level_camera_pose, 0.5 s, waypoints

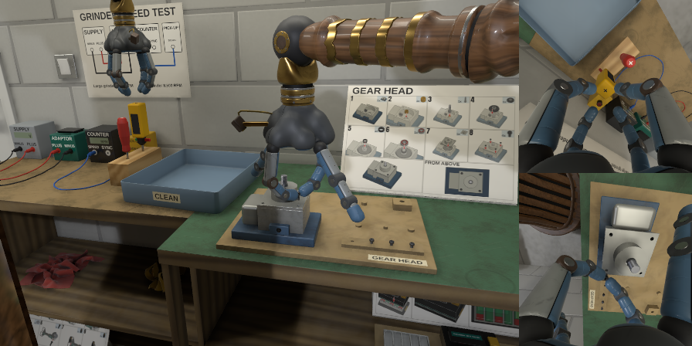R 65 283 660, 1 100 0, 82 -1 58, 7, tips 0 -13 163, 143 0 160, 0 13 162, -144 0 160. L -392 120 1171, 0 100 0, -27 0 -96, 52, tips 0 36 179, 36 0 179, 0 -35 178, -35 0 179. Base. Camera 1251, -1 33 94, 100 4 0
R516571415501600500582499558007t500500500i500500500m500500500r500500500 L402530543500600500473500404052t500500500i500500500m500500500r500500500 B500500500

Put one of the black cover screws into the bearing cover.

R516572415500600500581500558006m500500499 Li500500499
